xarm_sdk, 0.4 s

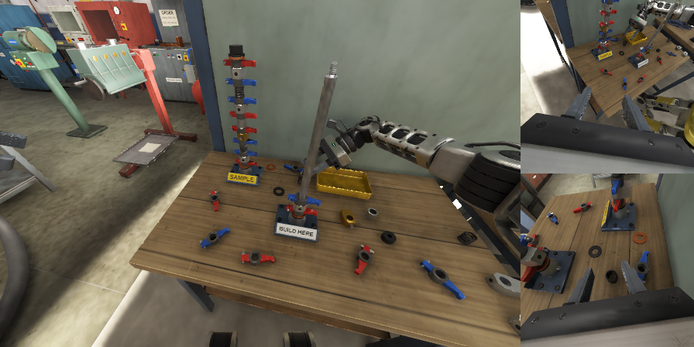R 573 -158 74, -6 77 -64, 100 8 0, 49. L 337 373 304, 44 -63 -64, -82 -57 0, 56. Base. Head 0 42. Camera 124 0 447, 75 0 -66, 0 -100 0
right.set_servo_cartesian([573.4, -158.0, 74.2, -179.8, -50.1, 94.3])
right.set_gripper_position(380)
left.set_servo_cartesian([337.1, 372.5, 303.6, 180.0, -49.9, -55.2])
left.set_gripper_position(435)
base.move(0.0, 0.0, 0.0)
head.move(0.0, 41.7)

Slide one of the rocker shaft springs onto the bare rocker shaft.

right.set_servo_cartesian([577.1, -147.1, 48.4, -180.8, -49.9, 93.7])
left.set_servo_cartesian([336.9, 372.4, 303.7, 180.0, -49.9, -55.2])
head.move(0.0, 41.5)
